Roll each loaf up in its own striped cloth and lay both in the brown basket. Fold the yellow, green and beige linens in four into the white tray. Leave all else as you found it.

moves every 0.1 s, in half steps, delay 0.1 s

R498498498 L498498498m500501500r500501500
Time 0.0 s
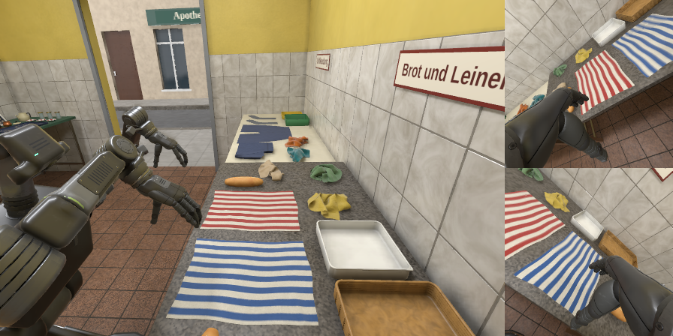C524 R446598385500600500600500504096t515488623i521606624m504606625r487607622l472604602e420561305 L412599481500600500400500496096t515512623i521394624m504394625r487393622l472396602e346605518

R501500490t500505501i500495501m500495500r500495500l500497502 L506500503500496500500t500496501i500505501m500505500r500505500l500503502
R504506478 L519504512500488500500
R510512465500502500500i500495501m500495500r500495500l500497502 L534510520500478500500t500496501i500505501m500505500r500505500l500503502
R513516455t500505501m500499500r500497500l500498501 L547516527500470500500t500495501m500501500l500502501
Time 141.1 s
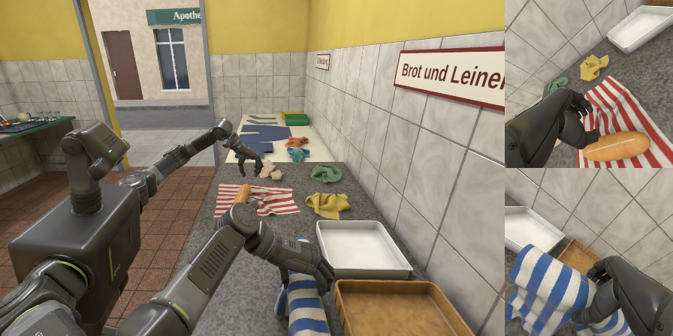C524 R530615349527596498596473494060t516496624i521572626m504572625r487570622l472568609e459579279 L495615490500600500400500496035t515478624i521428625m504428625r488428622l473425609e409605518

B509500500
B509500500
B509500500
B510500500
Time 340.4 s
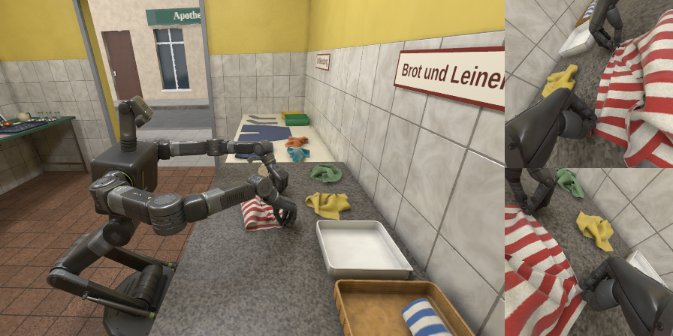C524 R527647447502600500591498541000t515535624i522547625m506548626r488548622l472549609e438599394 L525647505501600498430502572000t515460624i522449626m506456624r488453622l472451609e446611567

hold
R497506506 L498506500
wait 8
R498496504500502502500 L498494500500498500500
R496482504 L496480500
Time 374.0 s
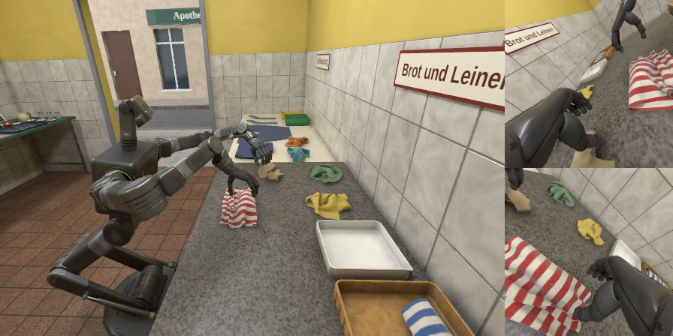C524 R487621461500600500599500510070t515504624i521589625m504589625r488590622l472591608e427581387 L507625542521592466451540578050t515486625i521421625m504421625r487420622l472419609e421613611

hold
hold
hold
R498500498 L498496498
hold
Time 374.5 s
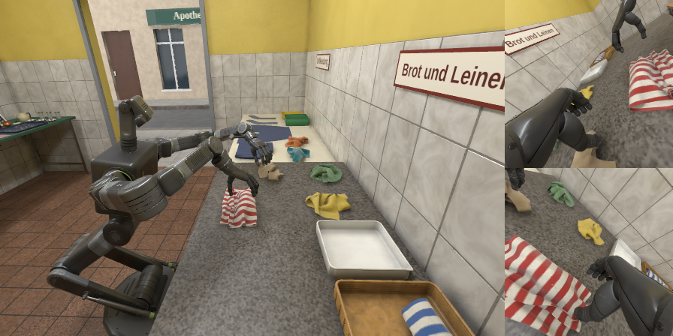C524 R487621461500600500599500511070t515504624i521589625m504589625r488590622l472591608e427581387 L507625542522591465452541577050t515486625i521421625m504421625r487420622l472419609e421613611

hold
hold
R496498514501502494500t500495500i500505500m500505500r500505500l500505499
R495500530501502488500
R493502546500504482500
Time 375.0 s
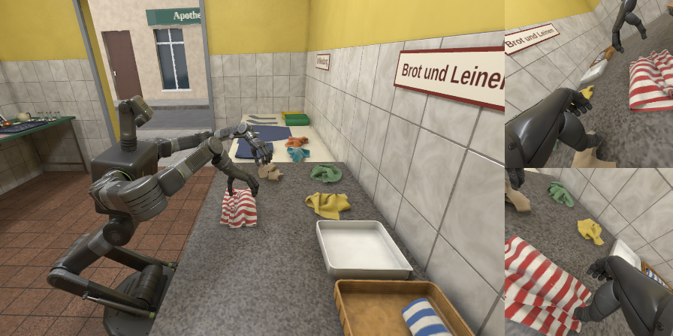C524 R486622463503600501599497510075t515501624i521592625m504592625r487592622l472594607e428581388 L507625542522591465452541578050t515486625i521421625m504421625r487420622l472419609e421613611

R492506553500504480500l500501500
R492510555500504478500e524490535
R492516551502506478500
R495524548502506478500
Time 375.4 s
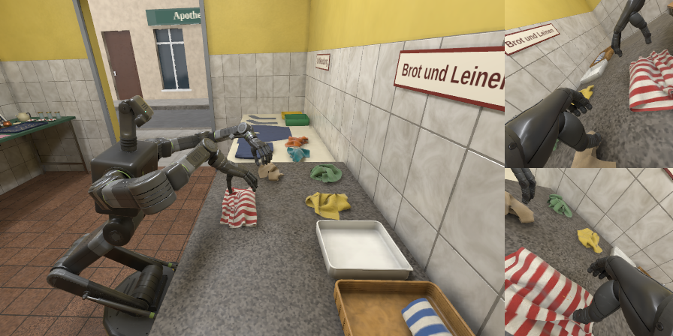C524 R486624474518598501598482507080t515499624i521594625m504594625r487595622l472596607e433579395 L507625542522591465452541578050t515486625i521421625m504421625r487420622l472419609e421613611

R497534544502504480500
R500532532502502486500
R502526518501502492500
R499512508
